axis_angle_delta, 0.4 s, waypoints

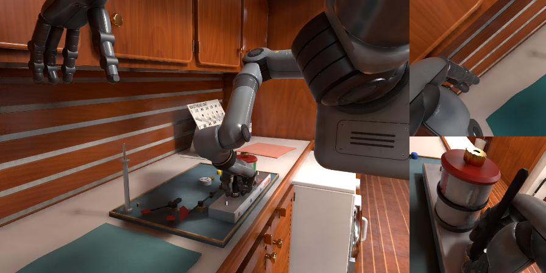R 380 -123 64, 21 -23 -95, -60 -80 5, 27, tips 17 25 124, 25 68 124, 6 68 124, -13 40 63. L 428 334 397, 0 0 -100, -100 0 0, 96, tips 17 13 122, 29 -106 123, 6 -107 125, -18 -107 121. Base. Camera 47 630 390, 49 -85 -20, -87 -50 -1

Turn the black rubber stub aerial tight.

right position: 0.1 0.0 0.0; rotation: -0.11 -0.15 0.98 1.7; gripper: 2.7; thumb: 0.0 0.1 0.0; index: 0.0 0.1 0.0; middle: 0.0 0.0 0.1; ring: 0.0 0.0 0.3
left position: 0.0 0.1 0.0
base: 0.0 0.0 0.0
